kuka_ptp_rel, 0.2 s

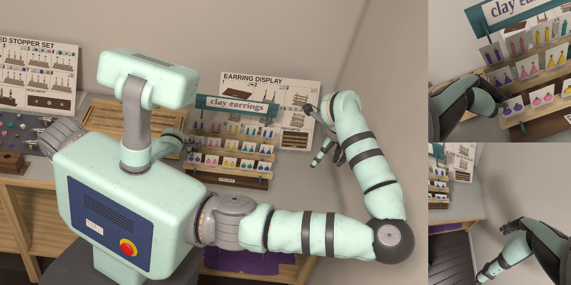R joints 77 102 -37 121 -125 128 -154, 357 -351 423, -23 13 -96, 84 -48 -26, 81, tips 13 -10 103, 18 89 104, 3 90 105. L joints 22 14 -29 116 24 -111 116, 480 107 111, 29 -31 -91, -79 -60 -5, 0, tips 12 -34 104, 18 -43 105, 3 -46 105. Torso joints 288. Base. Camera -461 -389 1089, 69 30 -65, 49 -87 11

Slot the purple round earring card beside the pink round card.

R: PTP_REL {A1 0.06, A2 -0.07, A3 -0.02, A4 0.00, A5 -0.09, A6 0.10, A7 -0.01}
L: PTP_REL {A1 -0.30, A2 -0.24, A3 -0.54, A4 -0.41, A5 -1.59, A6 0.26, A7 0.90}
